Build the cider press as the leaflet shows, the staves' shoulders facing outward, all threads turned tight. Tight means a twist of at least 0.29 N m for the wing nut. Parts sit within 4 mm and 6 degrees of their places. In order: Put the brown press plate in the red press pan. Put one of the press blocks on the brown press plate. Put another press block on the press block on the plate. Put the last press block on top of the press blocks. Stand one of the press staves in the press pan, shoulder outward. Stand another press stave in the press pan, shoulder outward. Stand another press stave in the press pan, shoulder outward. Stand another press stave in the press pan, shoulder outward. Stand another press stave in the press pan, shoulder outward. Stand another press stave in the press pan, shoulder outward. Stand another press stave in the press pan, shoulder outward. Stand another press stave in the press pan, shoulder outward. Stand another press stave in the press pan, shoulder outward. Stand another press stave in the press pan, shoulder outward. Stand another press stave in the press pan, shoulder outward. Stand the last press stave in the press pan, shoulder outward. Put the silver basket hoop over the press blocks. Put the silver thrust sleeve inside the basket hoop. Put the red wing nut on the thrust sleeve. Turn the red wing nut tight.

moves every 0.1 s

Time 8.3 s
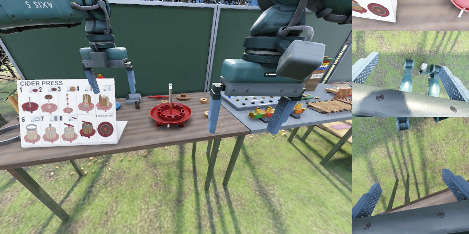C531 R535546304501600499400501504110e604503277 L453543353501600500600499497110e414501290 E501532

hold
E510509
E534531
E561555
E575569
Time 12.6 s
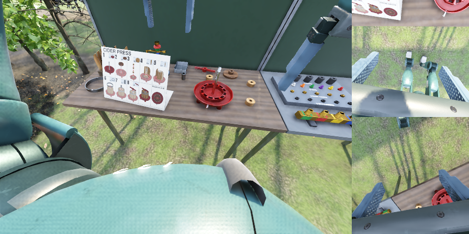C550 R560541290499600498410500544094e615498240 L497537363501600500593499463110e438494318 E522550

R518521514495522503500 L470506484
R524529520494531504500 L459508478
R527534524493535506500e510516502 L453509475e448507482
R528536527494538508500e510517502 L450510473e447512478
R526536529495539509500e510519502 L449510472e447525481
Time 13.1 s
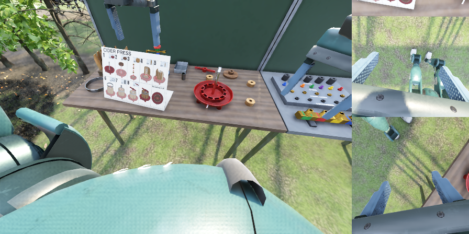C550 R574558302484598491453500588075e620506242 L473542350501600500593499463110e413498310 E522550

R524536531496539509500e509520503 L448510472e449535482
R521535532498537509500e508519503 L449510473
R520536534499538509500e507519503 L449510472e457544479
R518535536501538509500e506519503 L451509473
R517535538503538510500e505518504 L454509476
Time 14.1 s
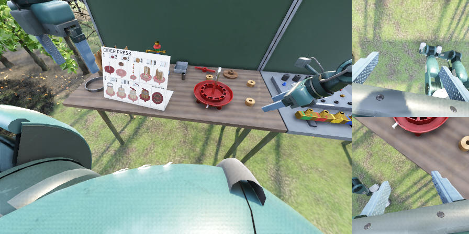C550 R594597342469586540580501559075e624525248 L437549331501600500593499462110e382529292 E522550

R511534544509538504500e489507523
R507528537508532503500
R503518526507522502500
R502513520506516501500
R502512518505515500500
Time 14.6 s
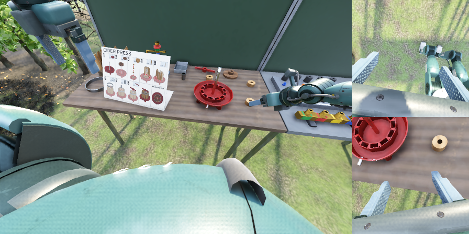C550 R597610357490579561599500516075e617525261 L437549331500600500593499462110e382529293 E522550

R503513518504515500500e475492525
R503514518503516500500e481505521
R503516519504517501500e490520516
R504516521505518500500e497531510
R505516520505518500500e499539509
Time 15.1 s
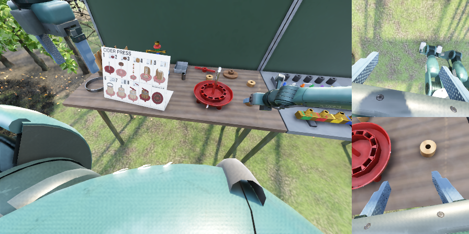C550 R599618368510574566599500485075e608531272 L437549331500600500593499462110e382529292 E522550

R505514518505517500500e496537509
R504513516504516499500e492533508 Le500500500
R502510511503511499500e492524507
Re498510501
hold
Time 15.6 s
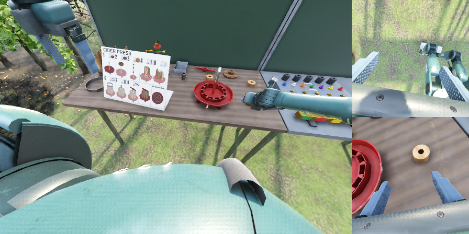C550 R600623373524570567594500466075e605544275 L437549331500600499593499462110e382528292 E522550

hold
hold
hold
B501500500
B507503499
B518508499
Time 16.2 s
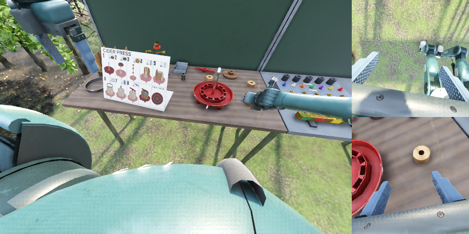C550 R600622374524570567594500467075e606545275 L437549331500600500593500462110e382529292 E522550

B530512498
B541516497
B549520496
B554522496
B557524496
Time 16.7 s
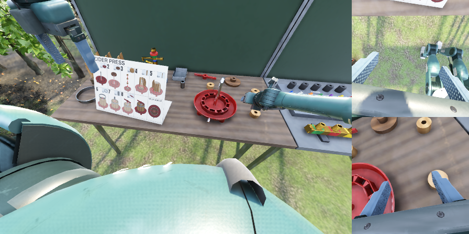C550 R600622373524570567594500467075e606545272 L437549331501600500593499462110e382528289 E522550

B558524496
B555522495
B550520496
B544518497
B534514497
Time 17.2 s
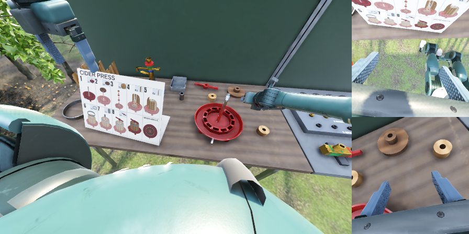C550 R600623373523571567594500467075e606544272 L437549331500600499593499462110e382528290 E522550

B523510498
B511505499
hold
B500499500
B501500500
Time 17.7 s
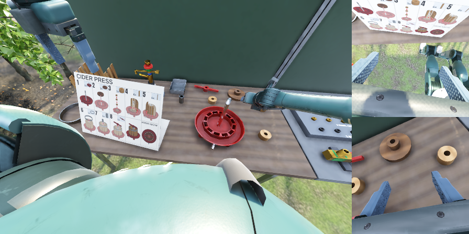C550 R600622374524570567594500467075e606545275 L437549331500600500593499462110e382528293 E522550

B503501500
B504502500
B505502500
B506502499
B506503499
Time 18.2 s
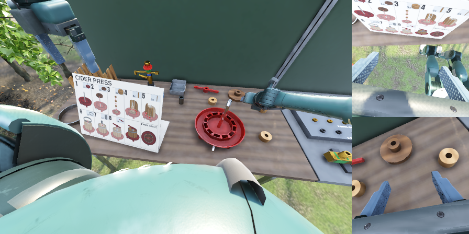C550 R600623373523570567594500467075e606545275 L437549331500600500593499462110e382528292 E522550

B506503500
B507503500
B508503499
B508503499
B509503499
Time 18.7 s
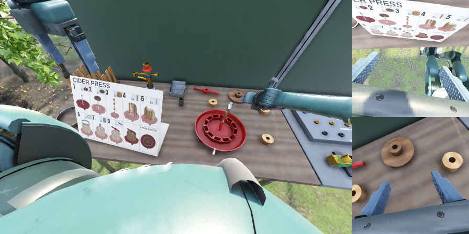C550 R600623373523570567594500467075e606544274 L437549331500600500593499462110e382528292 E522550

B509504499
B509504499
B510504500
B510504500
B510504499
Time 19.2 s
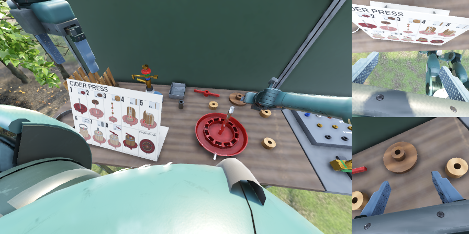C550 R600623373523570567594500467075e606544274 L437549331500600500593499462110e382528292 E522550

B510504499
B510504499
B509504499
B509504499
B509504500
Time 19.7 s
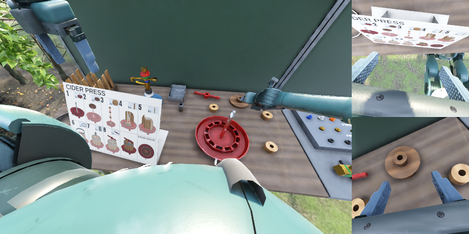C550 R600623373523570567594500467075e606544274 L437549331500600500593499462110e382528292 E522550

B509504500
B508503499
B508503499
B508503499
B507503500
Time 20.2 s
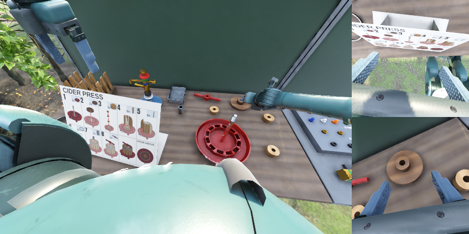C550 R600623373523570567594500467075e606544274 L437549331500600500593499462110e382528292 E522550

B506503500
B505502500
B504502499
B504501499
B503501500
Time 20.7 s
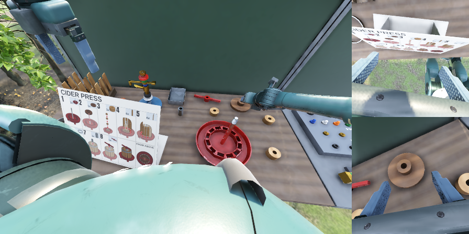C550 R600623373524570567594500467075e606544275 L437549331500600500593499462110e382528292 E522550

B502501500
hold
B501500500
L500500500
hold
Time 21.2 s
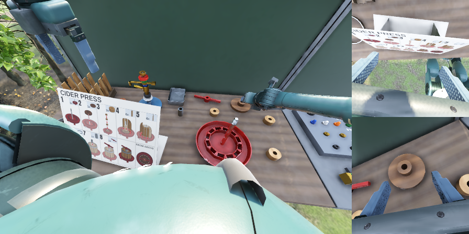C550 R600623373523570567594500467075e606544275 L437549331500600500593499462110e382528292 E522550

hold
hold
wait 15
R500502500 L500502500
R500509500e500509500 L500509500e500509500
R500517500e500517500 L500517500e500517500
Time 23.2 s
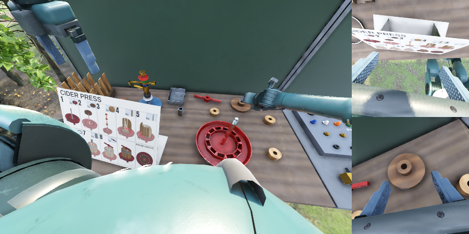C550 R600623374524570567594500467075e606545275 L437550331500600500593499463110e382529293 E522550

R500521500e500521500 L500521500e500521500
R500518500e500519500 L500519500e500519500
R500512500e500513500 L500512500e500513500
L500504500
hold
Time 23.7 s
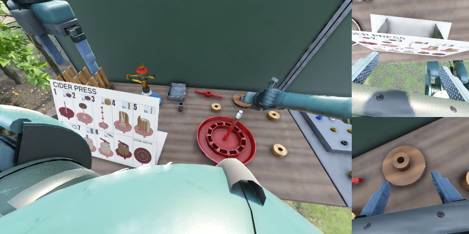C550 R600623373523570567594500467075e606545275 L437549331500600500593499462110e382529292 E522550

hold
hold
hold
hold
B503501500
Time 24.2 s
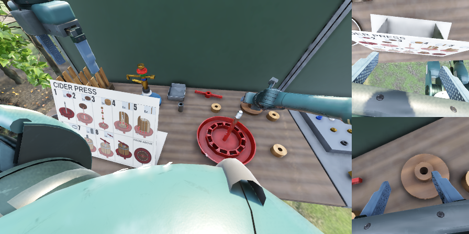C550 R600623373524570567594500467075e606545275 L437549331500600500593499462110e382529293 E522550

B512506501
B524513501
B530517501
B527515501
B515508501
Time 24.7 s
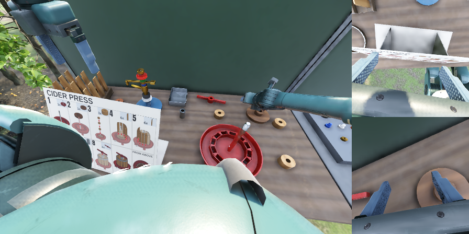C550 R600623373524571567594500467075e606545274 L437550331501600499593499463110e382529292 E522550

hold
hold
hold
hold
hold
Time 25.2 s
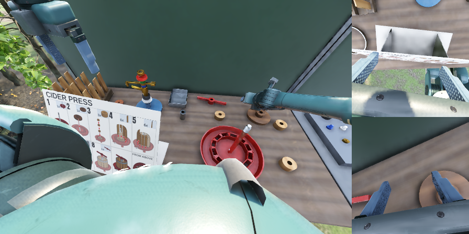C550 R600623373524570567594500467075e606545275 L437549331500600500593499462110e382529292 E522550

hold
R505498492500497500500e511500491
R511496483500494500500e523498479
R521493471500489500500e534493466
R526492462500485500500e539494456
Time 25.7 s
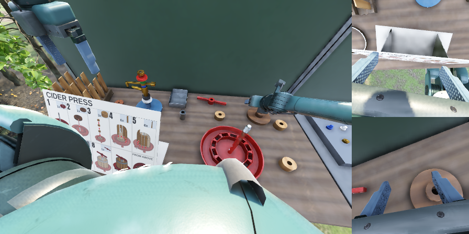C550 R605621366517571569597500476075e614544266 L437550331501600500593499462110e382529292 E522550

R524498463500486500500e532498459
R518504472500490500500e520500470
R510510485500494500500e510507483
R504511495e503512495
R500507499
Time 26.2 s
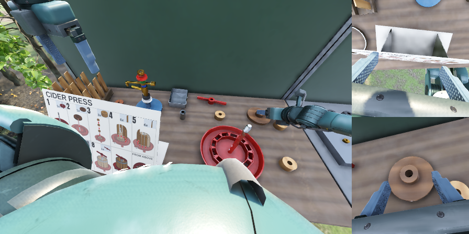C550 R613623354506570571600500492075e624545252 L437549331501600499593499462110e382529292 E522550

hold
hold
hold
R500506505
R499513511
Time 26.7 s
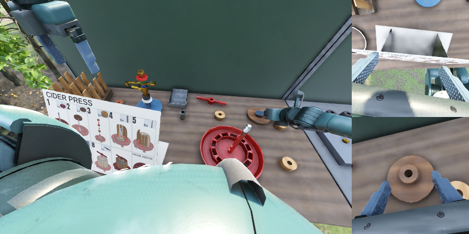C550 R613626355506570571600500491075e624547253 L437549331500600500593499462110e382529293 E522550

R498518516
R499519518500500500480
R500516515
R500512511500500500460
R501505505500500500460
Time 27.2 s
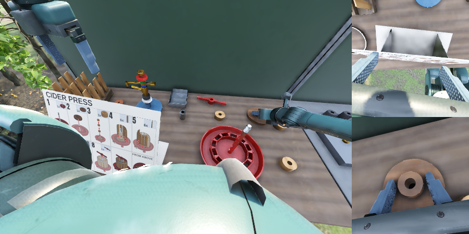C550 R612634363506570571600500492050e617552262 L437550331500600500593499462110e382529292 E522550

R501501501500500500460
R500501500500500500460
R500501500500500500490
R500501500500500500490
R500500500500500500490
R499496500
R499489499
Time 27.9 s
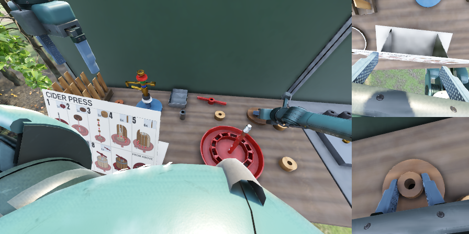C550 R612633362506571570600500492041e617552262 L437550331500600500593499462110e382529292 E522550

R497478494500497500500e507480495
R492470486500493500500e513472485
R485464473500488500500e521473472
R479463461500483500500e523476460
R476462455500480500500e523482453
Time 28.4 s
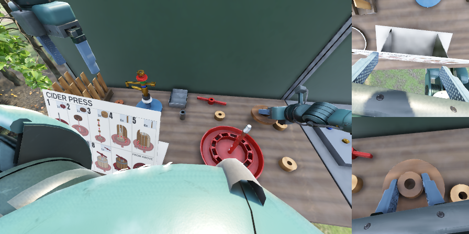C550 R605616349491571570599500512041e626540250 L437550331500600500593499462110e382529293 E522550

R474462453500479500500e519484451
R473461452500478500500e515485450
R473462450500478500500
R473461451500478500500
R473462450500478500500
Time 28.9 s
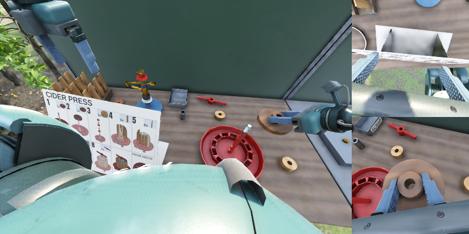C550 R591594322465571561587500550041e633534223 L437549331500600500593499462110e382529293 E522550

R473461450500478500500
R474462450500478500500
R476463452500479500500
R478465455500480500500
R483475465500485500500
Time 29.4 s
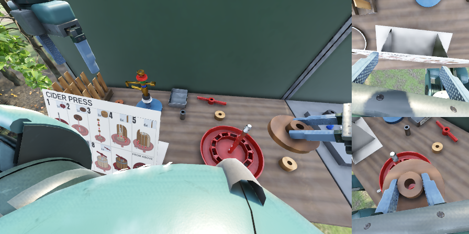C550 R578575297445571544562499578041e633537202 L437549331501600500593499462110e382529293 E522550

R489484478500490501500
R495492489
R499497497500498500500
hold
hold
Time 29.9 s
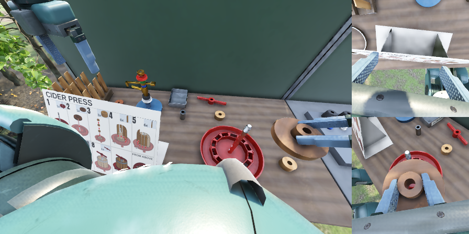C550 R576572293442571540557500582041e632537199 L437549331500600500593499462110e382529292 E522550

R492500505
R483501511e502489518
R474502517
R468502521
R465503522
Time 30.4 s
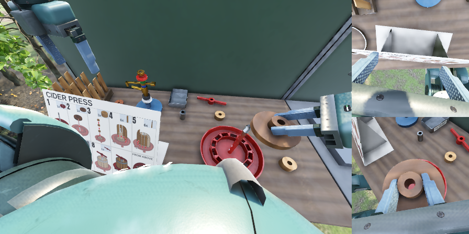C550 R564573301442571540557500582041e633532211 L437550331500600500593499462110e382529292 E522550

R467503521
R477507515
R488511508
R495513503e498499509
R499514501e499500504
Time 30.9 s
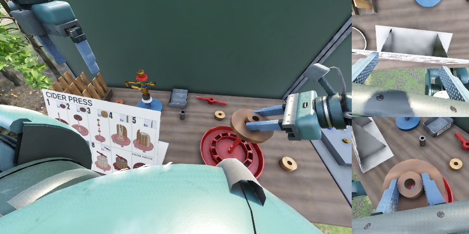C550 R555579306442571540557500582041e632528225 L437549331500600500593499462110e382529293 E522550

R500519500
R500525499
R501531500
R500535500499500500500
R500536500
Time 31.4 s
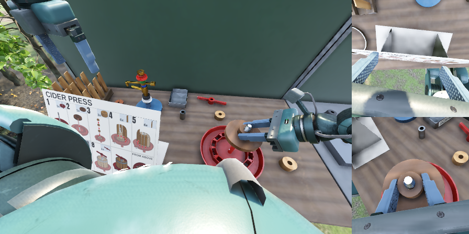C550 R555594307442571541557500582041e632532228 L437549331500600500593499462110e382529292 E522550

R501536499e498510511
R501536499
R500535500
R500536500
R501534500
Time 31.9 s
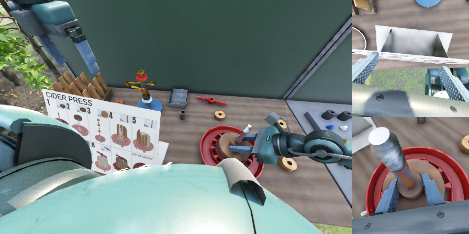C550 R555614306442571540557500582041e632540234 L437550331500600500593499462110e382529292 E522550

R501529500
R501521500e499516502
R501514500
R500507500
R500503500
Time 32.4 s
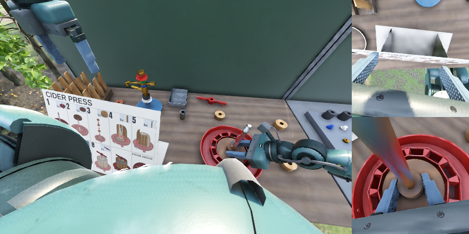C550 R555623306442571540557500582041e631546236 L437549331500600500593499462110e382529293 E522550

hold
hold
hold
R500499500500500500514
hold
hold
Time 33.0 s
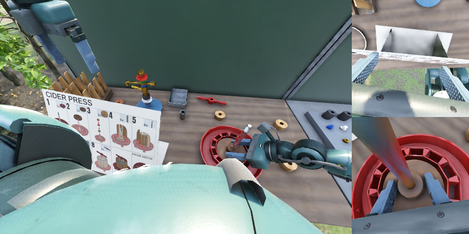C550 R555623307442571540557500582055e631546236 L437549331500600500593499462110e382529293 E522550

hold
hold
hold
R503496498
R507491495
R512484493500501500500
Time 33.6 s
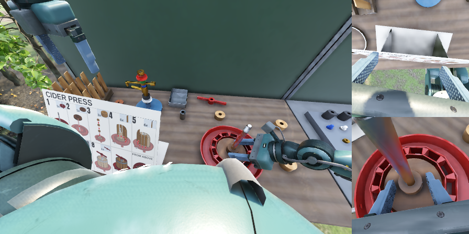C550 R557620305442571541557500582055e632545234 L437549331500600500593499462110e382529292 E522550

R517480493500502500531
R528483500499508499500
R538490509498516498500
R550498521497524498500
R558505529496530497500
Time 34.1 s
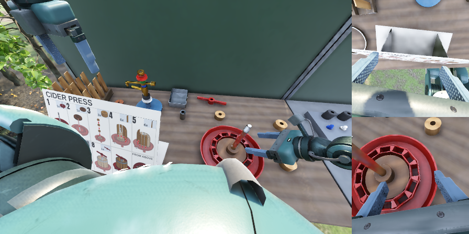C550 R577615310458574553578501562086e634542222 L437549331501600500593499462110e382529293 E522550

R562508532495534497500
R563508533495535498500e500500510
R563508532495535498500e498502515 Le500500500
R563507531495534498500e497503521
R561508530495534499500e495504525 Le500500500
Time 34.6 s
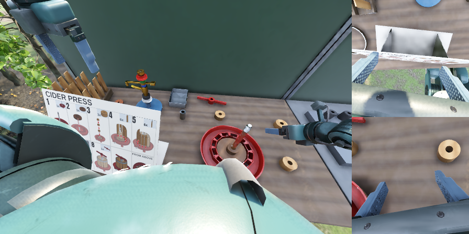C550 R612619327498581559600500502086e633542228 L437549331500600500593499462110e382528293 E522550

R559508529496533500500e493505529
R548513526496527501500
R535516522497518500500
R519514516498510500500
R507511509
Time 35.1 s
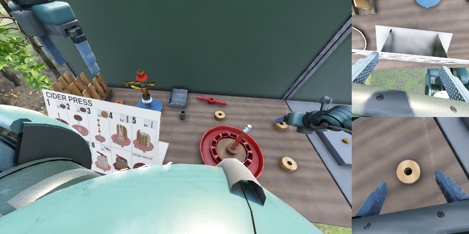C550 R632626339518584551594500466086e629546242 L437550331500600500593499462110e382529292 E522550

R501506504
R500502501
hold
hold
R500507504
R500515508
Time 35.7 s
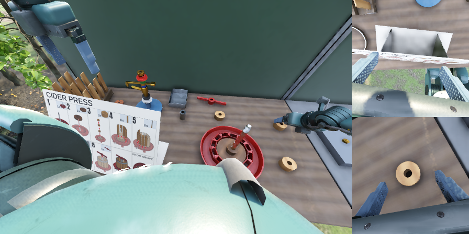C550 R632628340518584551594500466086e628548245 L437550331500600500593499462110e382529293 E522550

R500521512
R502523513500501500480
R502518511
R502512508501500500460
R501506504501500500460
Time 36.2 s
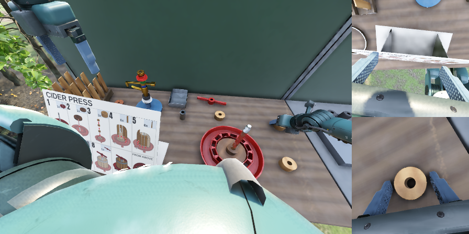C550 R633638346519584552594500466064e623555252 L437550331500600500593499462110e382529292 E522550

R501502501500500500460
R500501500500500500460
R499501500500500500490
R499501500500500500490
R499500500500500500490
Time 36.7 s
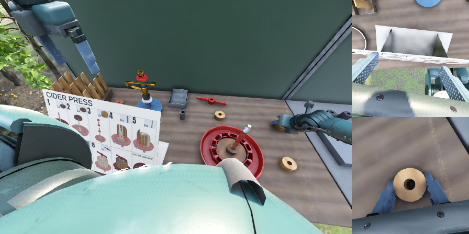C550 R633638346519583552594500466049e623555252 L437550331500600500593499462110e382529293 E522550

R500496500
R500490500
R494480497500501500500e505485496
R487472492500502500500
R476467486500504500500
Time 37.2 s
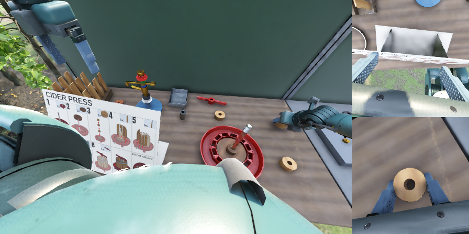C550 R630630344520583551593500464049e626549250 L437549331500600499593499462110e382529292 E522550

R465464480500506500500
R458463477499507500500
R455463475499508501500
R455463475500508501500
R456464475500508500500e499484501
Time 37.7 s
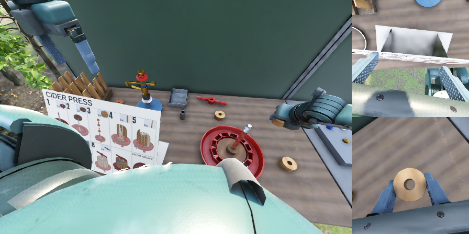C550 R608610332526583549588500452049e629540243 L437549331500600500593499462110e382529293 E522550

R455464475499508500500e495481509
R454464474499508500500e493482513
R455464474499508500500e491482516
R455464475500508501500e487480520
R454464475500508501500e483478524
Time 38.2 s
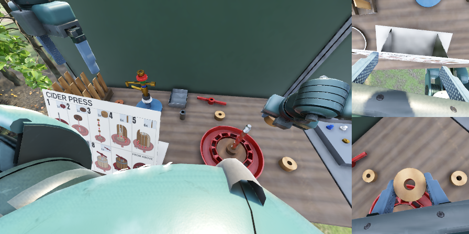C550 R584590318533583544580501440049e625530249 L437550331500600499593499462110e382529293 E522550

R453465474499508500500e478477529
R452470473499508500500e473477532
R451475473499508500500e466476534
R450487472499508500500e458468533
R452498473499508501500e451463529
